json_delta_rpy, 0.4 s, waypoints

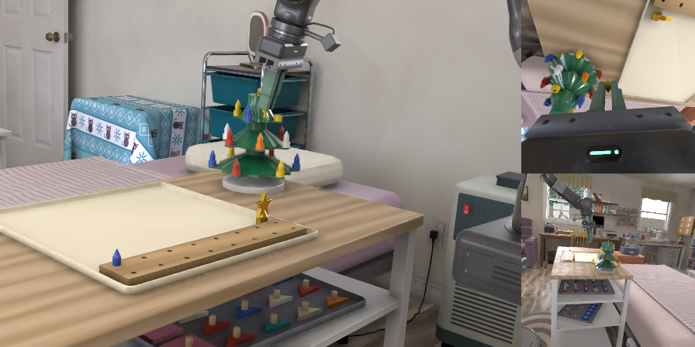R 560 169 995, 23 9 -97, -36 93 0, 10. Base. Camera -381 1074 1158, 70 -67 -22, -68 -73 6

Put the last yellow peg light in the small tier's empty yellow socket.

{"arm": {"position": {"x": 49.3, "y": -81.5, "z": 14.0}, "rotation": {"roll": -0.2, "pitch": -0.2, "yaw": -0.1}, "grip": 0.07}, "base": {"forward": 0.1, "left": 0.2, "turn_left": 0.0}}
